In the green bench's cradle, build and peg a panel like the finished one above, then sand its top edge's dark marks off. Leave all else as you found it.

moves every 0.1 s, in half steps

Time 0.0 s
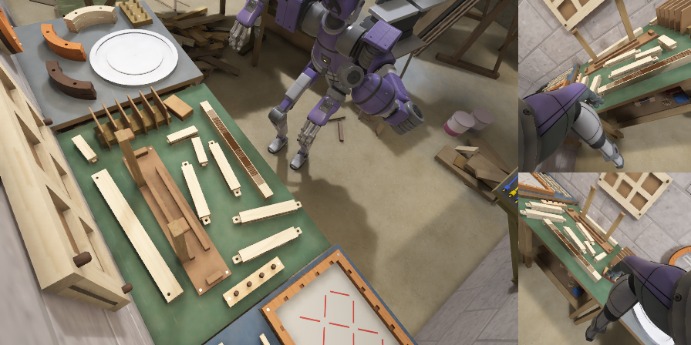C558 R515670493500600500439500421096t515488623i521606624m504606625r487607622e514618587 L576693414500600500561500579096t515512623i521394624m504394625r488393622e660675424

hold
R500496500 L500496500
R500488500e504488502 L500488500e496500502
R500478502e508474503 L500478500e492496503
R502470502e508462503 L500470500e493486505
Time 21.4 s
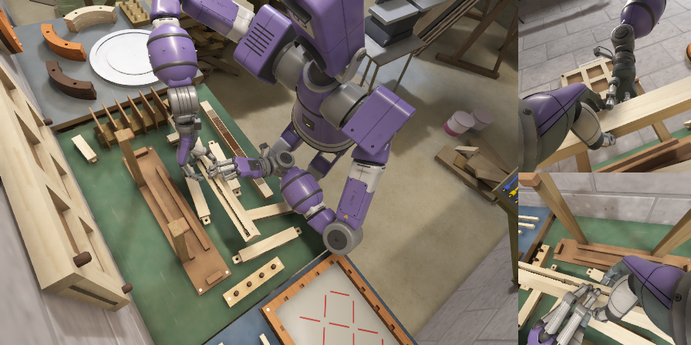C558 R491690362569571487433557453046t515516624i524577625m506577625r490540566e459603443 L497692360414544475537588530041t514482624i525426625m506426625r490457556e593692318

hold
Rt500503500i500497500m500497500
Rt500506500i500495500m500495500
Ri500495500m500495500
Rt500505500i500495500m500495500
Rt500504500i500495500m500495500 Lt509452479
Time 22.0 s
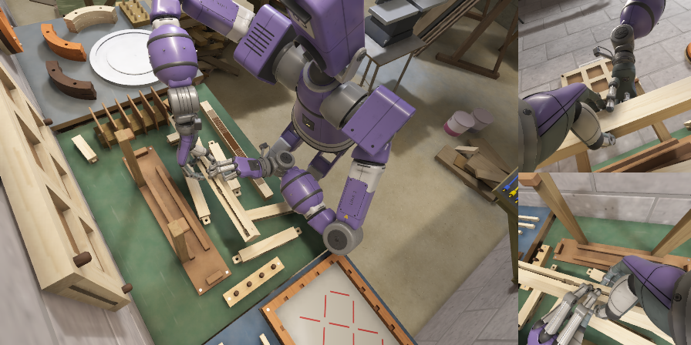C558 R491690362569571487433557453035t515522624i524572625m506572625r490540566e459603443 L497692360414545475537588530041t514482624i525426625m506426625r490457556e593692318

Rt500504500i500495500m500495500
Rt500504500i500495500m500495500
Rt499500500i500499500m500499500
Rt501517496i499492498m500492497r500500498
Rt503534487i498483494m499484493r500500497
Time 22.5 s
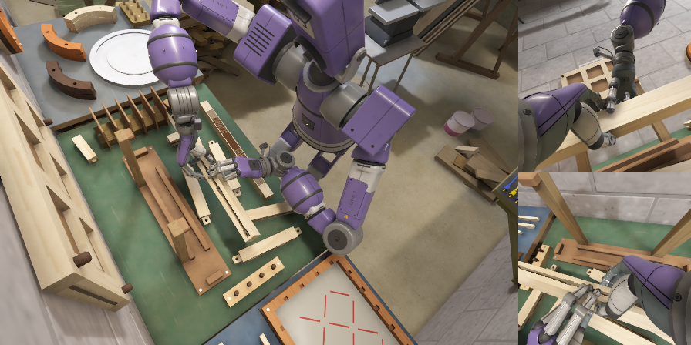C558 R491690362569571487433557453028t515525624i524568625m506567625r490540565e459603443 L497692360414544475537588529041t514482624i525426625m506426625r490457556e593692318

Rt506545478i497477491m499478489
Rt505541480i497479492m499481491r500500497
Rt504535486i498482494m499483493r500500497 Lt509453480i496525493
Rt503532487i498483495m499484494
Rr500500497
Rt503533487m499485494 Lt507463488i499519495m500515495
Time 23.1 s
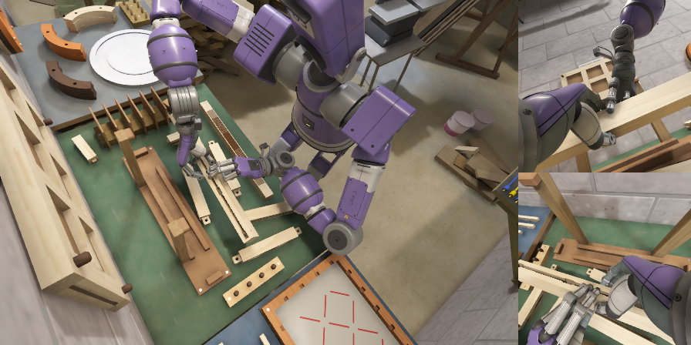C558 R491690362569571488433557453026t516526624i524567625m507566625r490541560e459603443 L497692360414545475537588529041t515482624i522425625m505427625r490457556e593692318

Lt502487498i500507499m500505499
Rr500501497 Lt499500500i501500500m500499500
Lt499501500i500499500
L500500500t500500499i500497500m500498500
Rt503533487r500501498 Lt501500500i500497500m500497500
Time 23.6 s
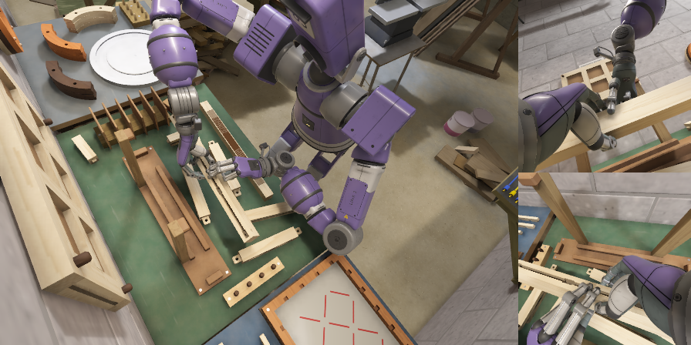C558 R491690362569571487433557453026t515526624i524567625m506567625r490542557e459603443 L497692360414544475537588530047t514486624i523423625m506425625r490457556e593692318

Lt501504499i500494500m500494500r500501501
Lt501509499i500490500m500489500r500502505
Lt501508500i500492500m501492500r500501505
Lt500503500i500497500m501497500r500501505
R498500500498500500500 Lt500498501i500501500r500501505
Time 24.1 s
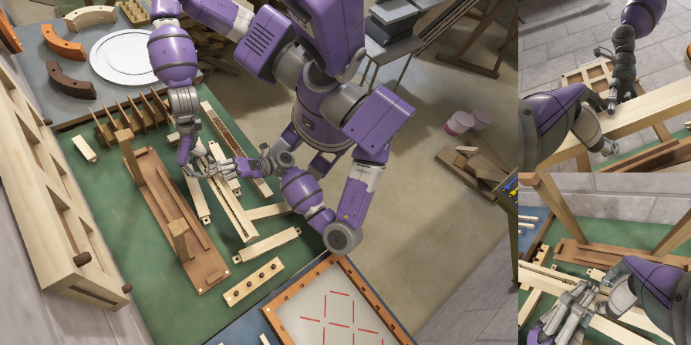C558 R491690362569571487433557453026t515526624i524567625m506567625r490543556e459603443 L497692360414544475537588530064t515494624i523414625m506415625r490458562e593692318

R480510498495500506500 Lm500501500r500501504
R460522494495498516500 Lr500501503
R447532491492498523500 Lt500499500r500501502
R443536487487496527500 L502500496500502500500
R446536475481496526500t504537484i497480493m500482492 L512494475499506494500
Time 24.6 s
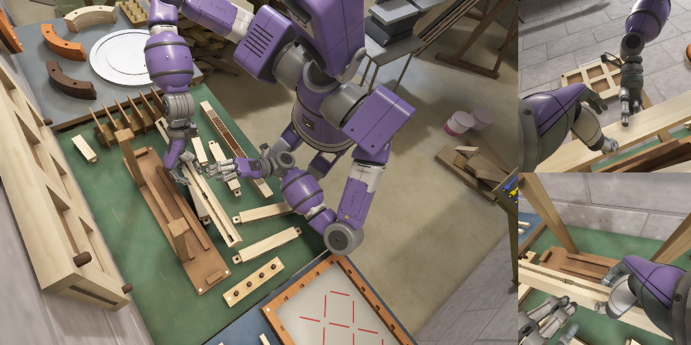C558 R479698360556581482426540447026t515526624i524567625m506567625r490543556e458604442 L497692359414545476538588529060t515491625i523415625m506416625r490460566e593691318

R451532461478496524500t505541481i497478492m500480491 L523490448499512490500
R462526452476498524500t505544478i497476491m499478490 L533486425499518490500e579416433
R468518451476500524500 L540482411499522492500e599392433
R472516457478502524500t506544478 L543480404499526492500
R475516464480504524500 L541480403497528490500
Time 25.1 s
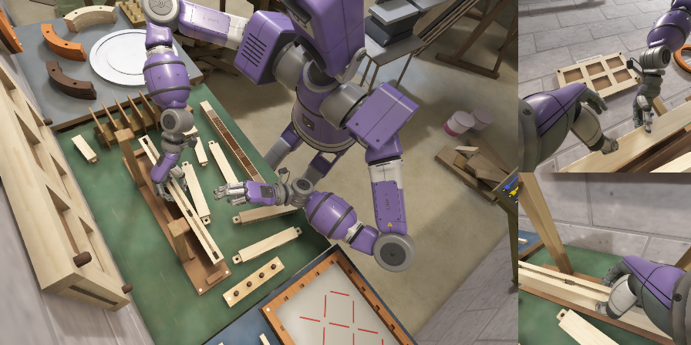C558 R469705347539586466421512440026t514527624i523567625m504567625r490543556e454620440 L507688338415552491550585519060t515491624i523415625m506416625r490460566e615669303

R478520474484504521500 L539478409498524484500
R482522482489504515500 L536480419496518476500
R489516489493502507500 L528482434495512467500
Rt505541481i498477492m501479491r500501500 L521484452493506465500
Rt504534486i499481494m501483493r500501499 L515484465493504467500
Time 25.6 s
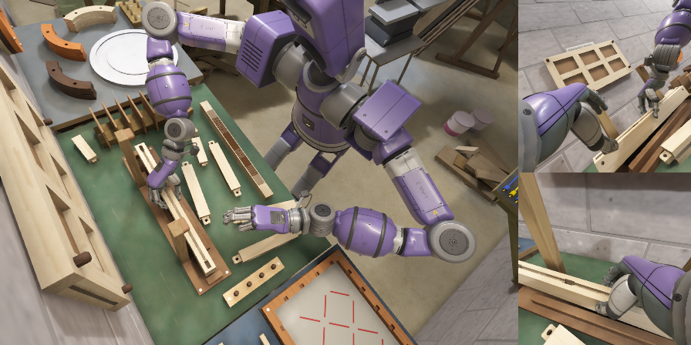C558 R466709344530586460419501441026t514526624i523567625m505567625r490543556e452630440 L515683320431572498572569508060t515491624i523416625m506416625r490460566e635646303

Rt504532487i499483494m501484493 L513486473493502467500
L510488479495502465500
L510490481493502465500e485432489
Re500500498 L510492481493502465500e479432490
L510492479493502463500e476438494
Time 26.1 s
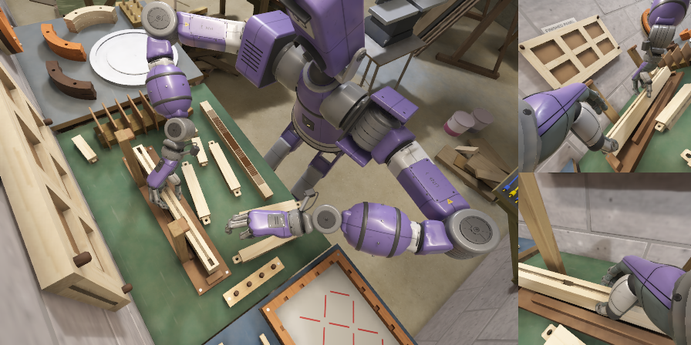C558 R466709344530586460419501441026t514526624i524567625m507567625r490544555e452630440 L519681314456590495590544503060t515491624i523416625m506416625r490460566e633631301

L512494479494504461500e472444495
L514496479493506463500e472446497
L522500478495510465500e484460500
R500496500 L528500477499516470500e494472503
L535510473504524474500e502494502
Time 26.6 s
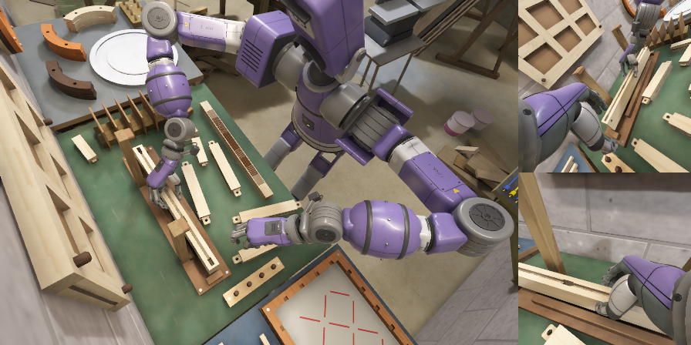C558 R466709344530586460419501441026t514526624i524567625m507567625r490544555e452630440 L526682307485599494599514492060t515491624i523416625m506416625r490460566e629619301

L539514472508528479500e510514501
L537512473508526481500e508520499
Rt505533487r500500501 L532512477504520480500e500518496
L519506486501512488500e494514495
L504502496500504496500
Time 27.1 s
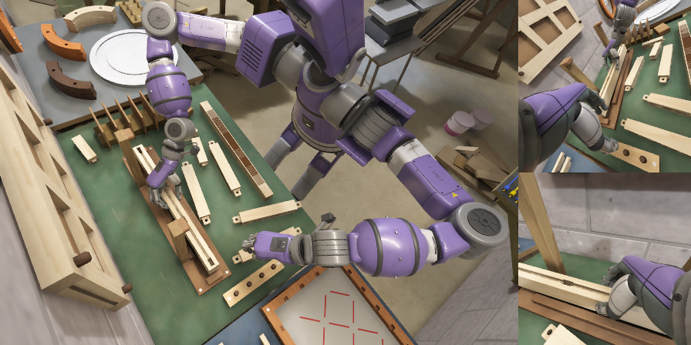C558 R466709344530586459419501441026t514526624i524567625m507567625r490544556e452630440 L534684302499600500597501475060t515491624i523416625m506416625r490460566e630623301

L500502500
hold
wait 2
R500496500
Rt506533487
hold
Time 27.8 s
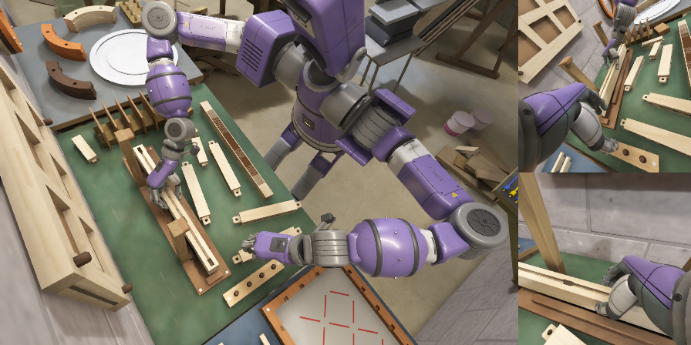C558 R466709344530586460419501441026t514526624i524567625m507567625r490544556e452629440 L534685302500600500597500475060t515491624i523416625m506416625r490460566e629623301

hold
R500502500504502504500
R500506500506504505500
R500510500504502502500
R498516500
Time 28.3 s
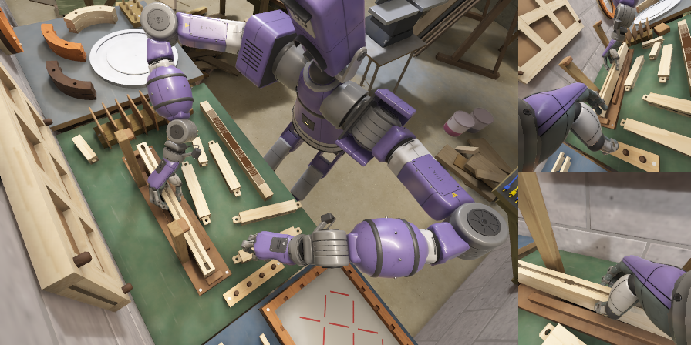C558 R466710344528588461418501443026t516526624i524567625m507567625r490544556e452629438 L534685302500600500597500476060t515491624i523416625m506416625r490460566e629623301

R500520500
R500520500
R500528502502500500500t504537485i497481494m499483493
R502534502t504541481i497479493m499481491
R502536502t504545478i497477492m498479490
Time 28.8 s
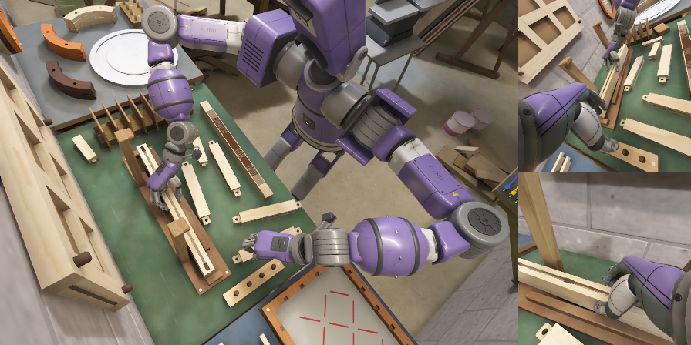C558 R465712343526588461419498442026t517526624i524566625m507566624r490544555e452631437 L535684302499600500597501475060t515491624i523416625m506416625r490460566e629623301

hold
hold
R502528504
R502522504502500496500
R502514502502498496500
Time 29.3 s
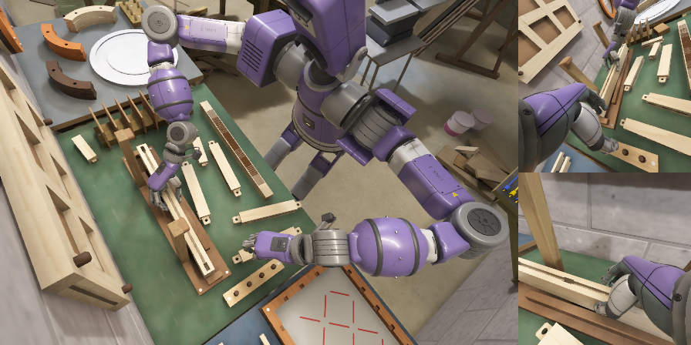C558 R465712343527588461419499441025t517525624i525566625m504565624r490544555e452631437 L534685302499600500597501476060t515491624i523416625m506416625r490460566e629623301

R500508504
R500502504500498498500
R502498504500496498500
R500502502
R500510500t503539483i496481493m502483492
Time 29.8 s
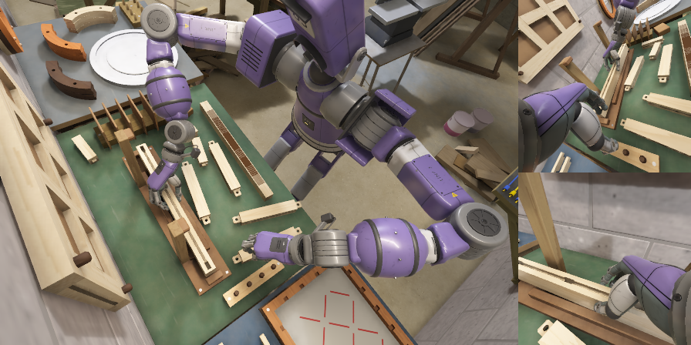C558 R465711344529588462421500439025t517525624i525566625m504565624r490544556e452630438 L534684302500600500597500476060t515491624i523416625m506416625r490460566e629623301

R500516500t502533487i497484495m502486494
R500522502t503538484i497481494m501484493
R502528502t503542481i497479493m499481492
R502532502t504545477i496477491m499480490
R502534502
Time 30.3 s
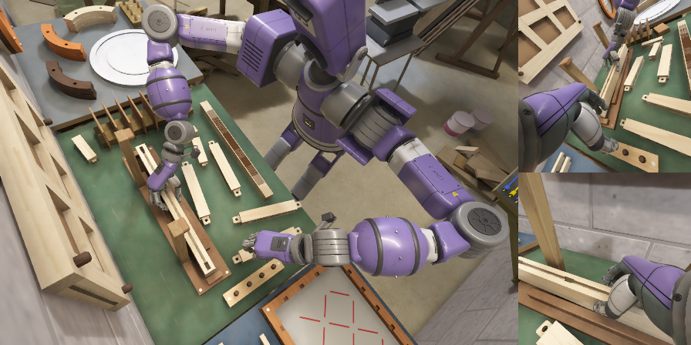C558 R465712344528588462421499439025t518526624i524566625m505565624r490544556e452631438 L534684302499600500597501476060t515491624i523416625m506416625r490460566e629623301

Rt503545478
Rm500480491
hold
hold
R504526504
R504520504
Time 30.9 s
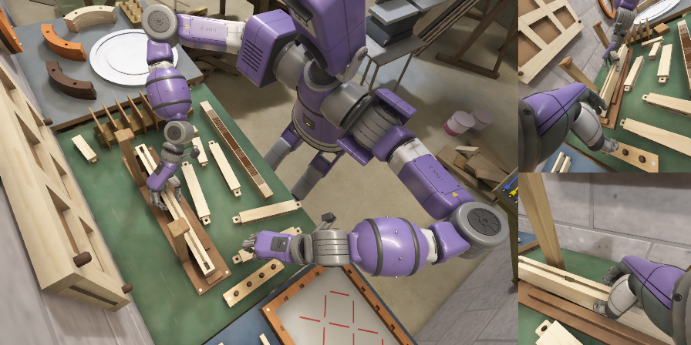C558 R465712344528588462421499438025t518526624i523567625m506565624r490544556e452631438 L534684302499600500597501476060t515491624i523416625m506416625r490460566e629623301

R504514502502500498500
R504506502502498498500
R504500502
R504498502
R502500502500500500500t503542480i499478492m499481491
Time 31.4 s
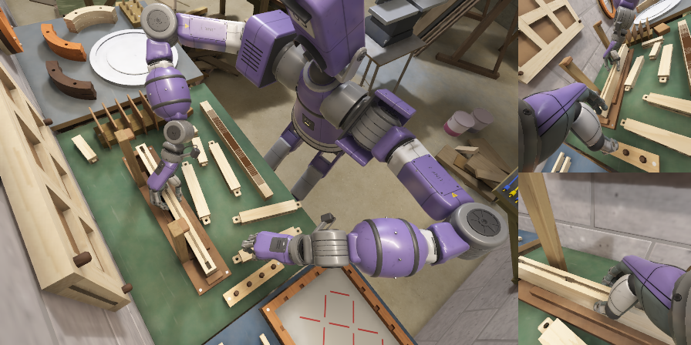C558 R466712344530588463422500438025t517526624i522567625m506565625r490544556e452630438 L534684302500600500597500476060t515491624i523416625m506416625r490460566e629623301

R500506500t502535486i499482494m500484493r500500499
R500514500t502533488i499483495m500485494
R500518500t502537485i497481494m500483493
R502524502t502541481i497479492m499481491
R504516500t504544478i497476491m499478489r500500501
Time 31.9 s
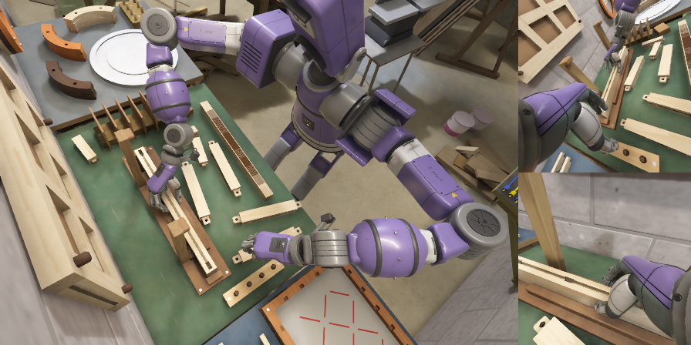C558 R465715344529588463422500438026t517526624i523567625m505566625r490544555e452632437 L534685302500600500597500476060t515491624i523416625m506416625r490460566e629623301

hold
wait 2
Rt502524492i498488496m501488495
Rt500501500i499500500m500499500
Rt500499500i500501500m500501500
Rt500499500i500501500m499501500
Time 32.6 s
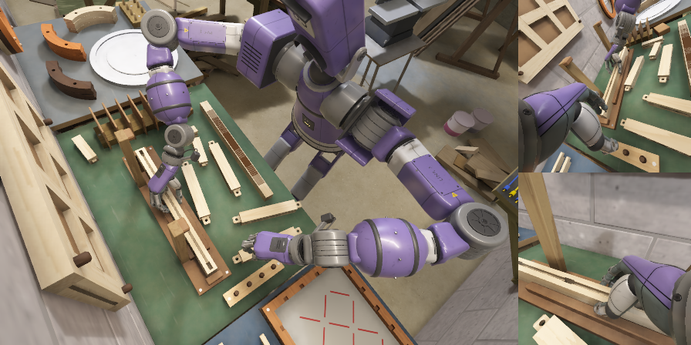C558 R466716344529588463422500438030t516524625i524569626m504568626r490544556e452633437 L534684302500600500597500476060t515491624i523416625m506416625r490460566e629623301

Rt500499500i501502500m500501500
Rt500498500i500502500m500502500
Rt500492500i500508500m501508500r500498503
Rt499492500i500509500m501511499r500497506
Rt499494500i500505500m501507500r500497507
Rt499498500m501502500r500499506
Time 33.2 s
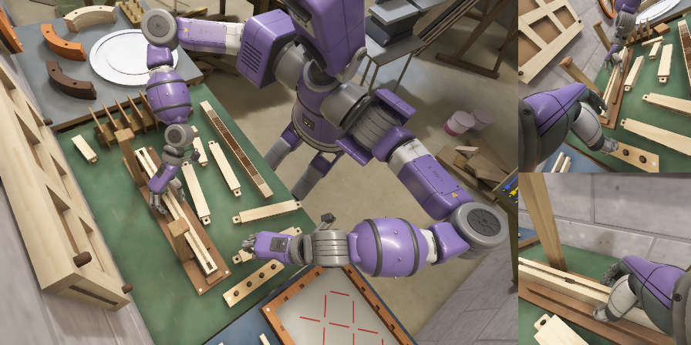C558 R466716344530588463422500438047t516516625i524578626m505579625r490541561e452633437 L534684302500600500597500476060t515491624i523416625m506416625r490460566e629623301

Rr500500504
hold
R495488506r500500502
R489462515
R487436527502498500500t500503500i499498500m500498500
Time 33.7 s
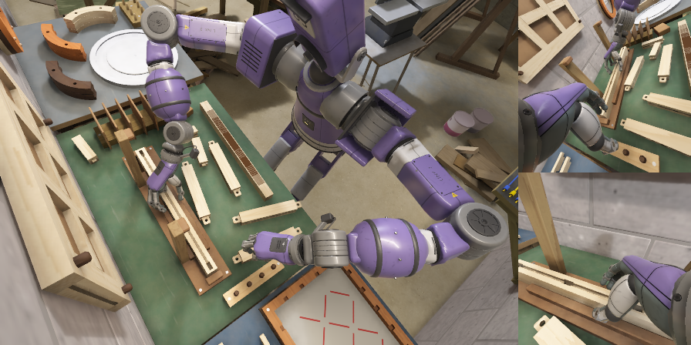C558 R464712345529588463422500438047t515516625i524577626m506578625r490541566e452630440 L534685302500600500597500475060t515491624i523416625m506416625r490460566e629623301

R495420534504498498500t500512498i499493499m500494498r500500498
R504410539506498497500t500504499i500497499m500498499r500499500
R514406543506496497500t500499500i501500500m501500500
R518406546507496495500i500503500m500502501r500500501
R515404552505496494500
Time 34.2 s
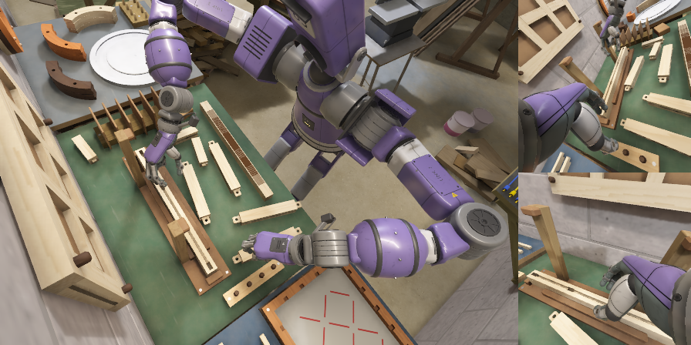C558 R466688356532589468423505436041t515520624i524575625m506575625r490540566e457610454 L534685302499600500597501476060t515491624i523416625m506416625r490460566e629623301

R507408555505496494500
R499408558503496494500
R482412563501496494500
R468422565496496496500
R449434570494496495500
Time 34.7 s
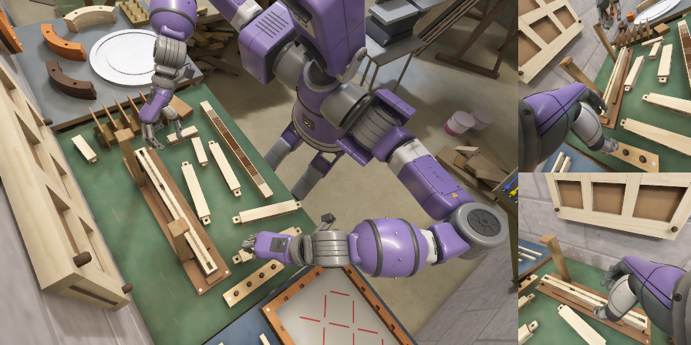C558 R463664372537587468425507434042t515519624i523576625m506576625r490540566e470603477 L534685302499600500597501475060t515491624i523416625m506416625r490460566e630623301

R433452570492496497500
R422470565492496499500e511608559
R414488558492496501500e513554531
R407500553494498503500
R403510549495498506500
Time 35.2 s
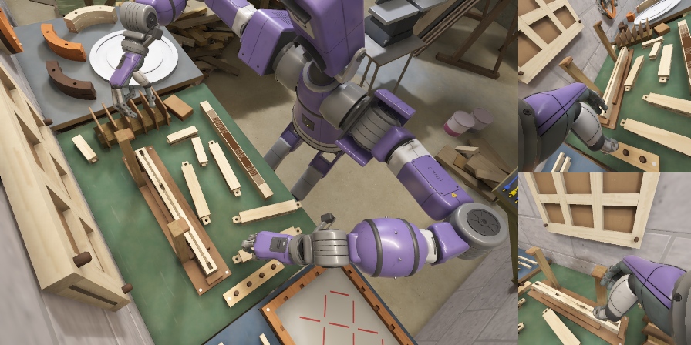C558 R442657389538584462428502431042t515519624i523576625m506576625r490540566e473622492 L534684302499600500597501476060t515491624i523416625m506416625r490460566e630623301

R402522543497498506500
R400532537499500510500
R407542527503500512500
R410550522509500513500
R413560512513502515500
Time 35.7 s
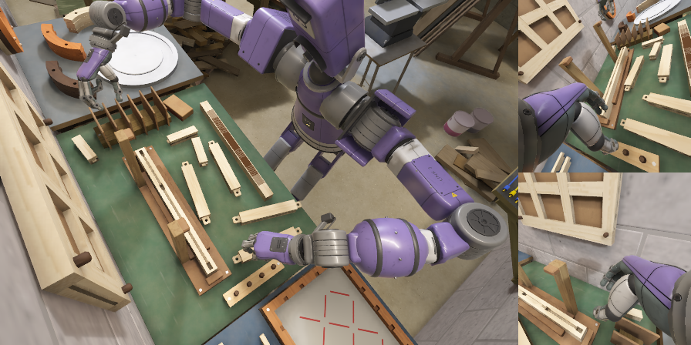C558 R416666398532587463429496430042t515519624i523576625m506576625r490540566e468641486 L534684302499600500597501476060t515491624i523416625m506416625r490460566e630623301

R415568504516502518500 L500500500
R426572497520502520500
R432578494522502520500
R435586488524502520500
R439588484526502523500
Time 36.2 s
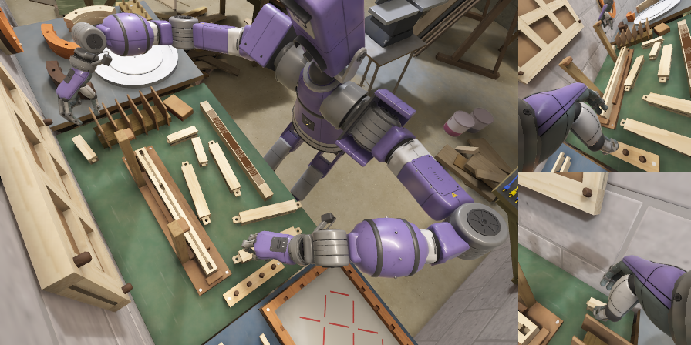C558 R396687398517596479429497430042t515519624i523576625m506576625r490540566e462656470 L534684302500600500597500476060t515491624i523416625m506416625r490460566e630623301

R445592483526502523500
R454592482526502521500
R465584485520502518500
R479570490515502513500
R490546495
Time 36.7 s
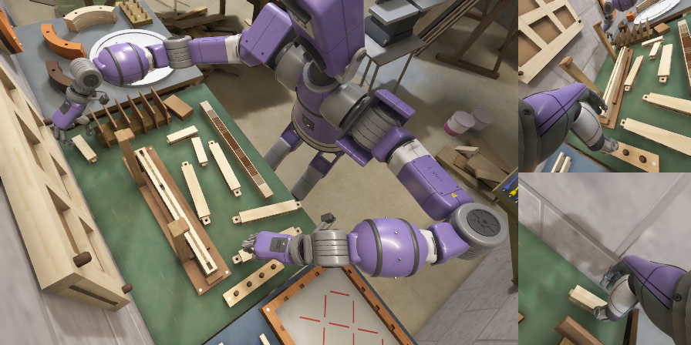C558 R385710394502600499428500430042t515519624i523576625m506576625r490540566e460664456 L534684302500600500597500476060t515491624i523416625m506416625r490460566e630623301

R496520498
R498504500502500502500
hold
hold
R500524500e500502500
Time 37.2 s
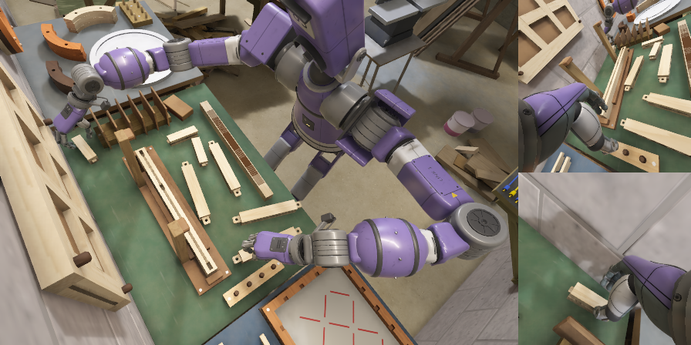C558 R384713394500600500428500430042t515519624i523576625m506576625r490540566e460665456 L534684302500600500597500476060t515491624i523416625m506416625r490460566e630623301

R500548500
R498552500
R500546498
R502528498
hold
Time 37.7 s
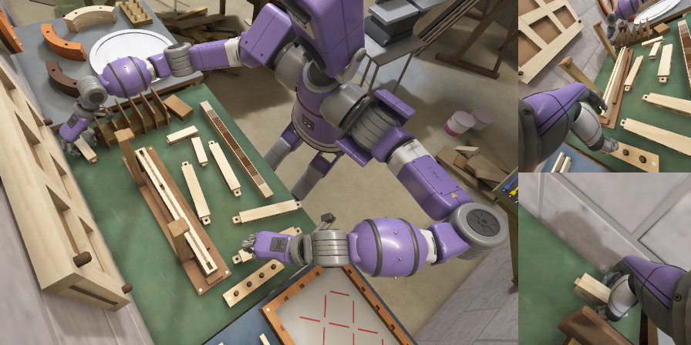C558 R384724394500600500428500430042t515519624i523576625m506576625r490540566e461668453 L534684302500600500597500476060t515491624i523416625m506416625r490460566e630623301

R500500500
Rt500503500i500498500m500498500
Rt500505500i500496500m500495500
Rt500505500
Rt500504500i500496500m500495500
Rt500504500i500497500m500495500
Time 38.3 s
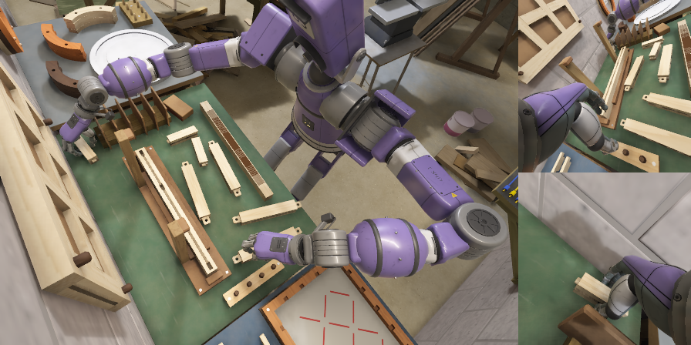C558 R384724394500600500428500430033t515524624i523571625m506571625r490540566e461668453 L534684302500600500597500476060t515491624i523416625m506416625r490460566e630623301

Ri500496500m500495500
Rt499504500m500495500
Rt499499500i500497500m501500500
Ri500496501
Rt500501499i500501500m500499499
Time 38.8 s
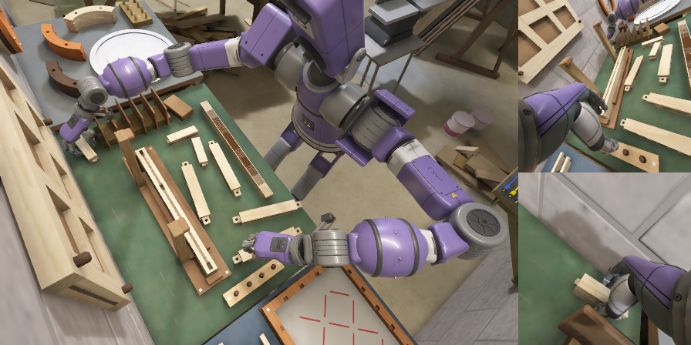C558 R384724394500600500428500430029t515524625i523567625m507568626r490540566e461668453 L534684302500600500597500476060t515491624i523416625m506416625r490460566e630623301

Rt501509498i500499499m500495498r500500499
Rt502516497i500497499m499492498r500500497
Rt502519495i499492498m499491497
Rt501517496r500500497
Ri499491498m500490497r500500497
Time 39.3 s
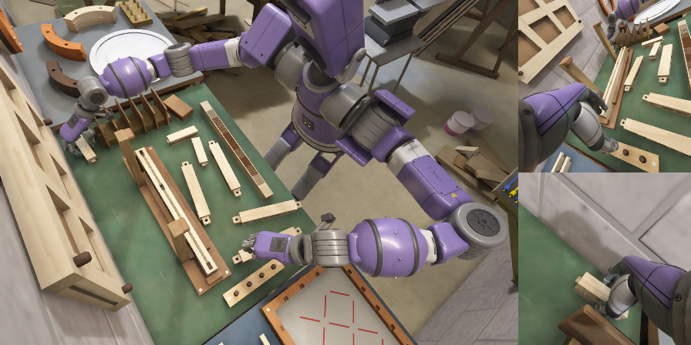C558 R384724394500600500428500430025t516528624i523567625m506567625r490540563e461668453 L534684302500600500597500476060t515491624i523416625m506416625r490460566e630623301

Ri499492498
Rm500491497r500500497
R500496500
R498472500t500517495r500501497
R502448498
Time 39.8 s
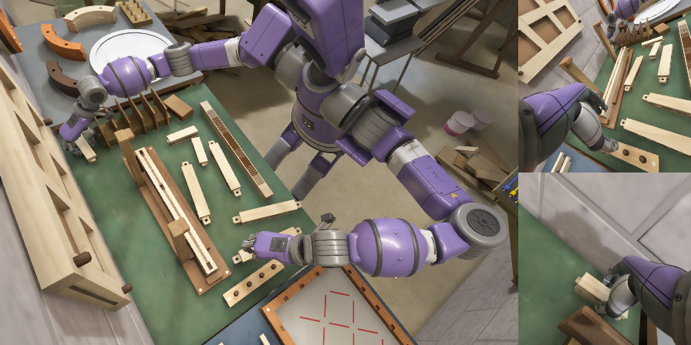C558 R384722394500600500428500430025t516527624i523567625m506566625r490541559e461668454 L534684302500600500597500476060t515491624i523416625m506416625r490460566e630623301

R521438488502502498500
R543444474504502498500r500501498
R554462459500500500500
R559482453496498500500
R558486459
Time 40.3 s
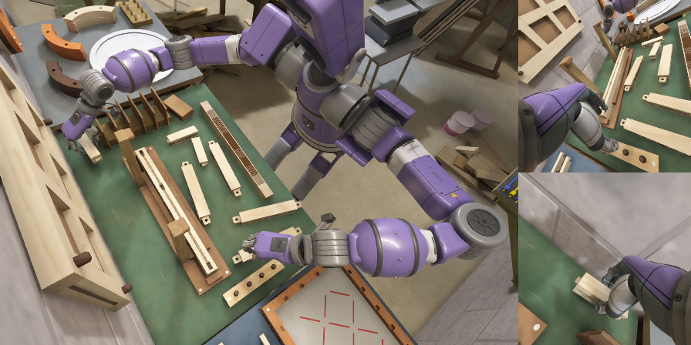C558 R395710386500600500428500431025t515527624i523567625m506566625r490542556e461665459 L534684302500600500597500476060t515491624i523416625m506416625r490460566e630623301

R549486472
R532492485
hold
R500500500
hold
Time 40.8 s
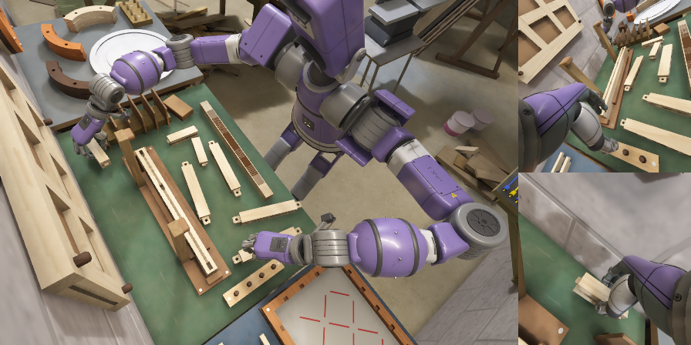C558 R402708382500600500428500431025t515527624i523567625m506566625r490542556e461665460 L534684302500600500597500475060t515491624i523416625m506416625r490460566e630623301

hold
hold
hold
R500500498
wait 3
R500496500 L500494500
